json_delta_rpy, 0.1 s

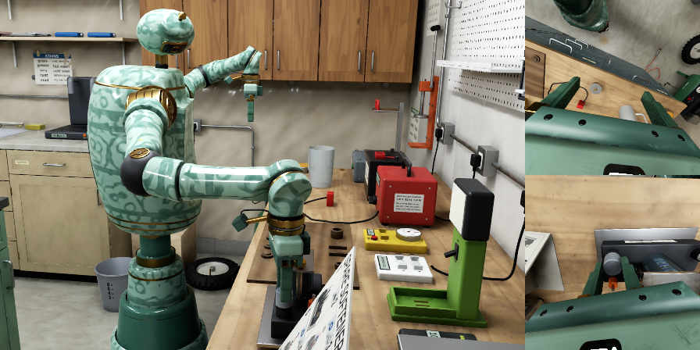R 358 -636 102, 0 0 -100, -7 100 0, 31. L 308 341 310, 0 0 -100, 0 100 0, 110. Base. Camera 277 -1489 542, 4 97 -24, 100 -4 1

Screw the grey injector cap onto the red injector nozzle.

{"right": {"position": {"x": -0.2, "y": 0.4, "z": 0.8}, "rotation": {"roll": -0.4, "pitch": 0.0, "yaw": -11.6}, "grip": 0.19}}
